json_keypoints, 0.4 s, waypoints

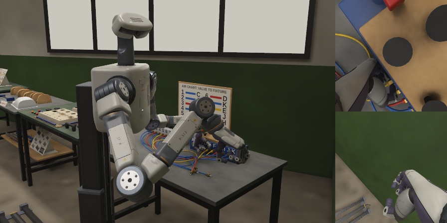R 499 -256 317, 0 0 -100, 100 0 0, 16, tips 17 25 106, 17 69 108, 6 44 74, -10 41 66, -22 40 60. L 367 627 35, 73 -39 -57, 48 -30 82, 8, tips 18 -30 107, 18 -63 108, 6 -44 74, -10 -40 66, -21 -39 60. Base. Camera 479 -1259 728, -19 96 -22, 98 20 0
{"right": {"points": [499.2, -255.3, 437.2, 481.3, -255.7, 317.2, 517.1, -255.8, 317.2], "thumb": [16.8, 25.4, 106.4], "index": [17.4, 68.7, 108.0], "middle": [5.9, 43.7, 74.4], "ring": [-9.8, 40.6, 66.0], "little": [-21.7, 39.5, 59.6]}, "left": {"points": [279.9, 673.8, 102.9, 374.1, 623.2, 46.7, 360.3, 631.6, 23.2], "thumb": [17.8, -30.0, 106.8], "index": [18.0, -63.5, 107.7], "middle": [6.2, -43.6, 73.9], "ring": [-9.9, -40.3, 65.9], "little": [-21.0, -39.3, 59.5]}, "base": [0.0, 0.0, 0.000]}

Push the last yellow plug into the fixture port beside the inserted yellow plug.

{"right": {"points": [499.7, -256.1, 436.9, 481.6, -256.4, 316.9, 517.7, -256.5, 316.9], "thumb": [16.9, 24.6, 106.4], "index": [16.6, 68.7, 108.0], "middle": [5.9, 43.8, 74.5], "ring": [-9.9, 40.6, 65.5], "little": [-21.6, 39.5, 59.6]}, "left": {"points": [279.7, 673.2, 103.0, 372.9, 624.2, 44.4, 361.8, 630.8, 25.6], "thumb": [17.4, -33.5, 106.8], "index": [18.4, -56.2, 107.9], "middle": [6.2, -43.6, 73.4], "ring": [-9.9, -40.2, 65.7], "little": [-20.7, -39.3, 59.6]}, "base": [-0.1, 0.0, 0.000]}
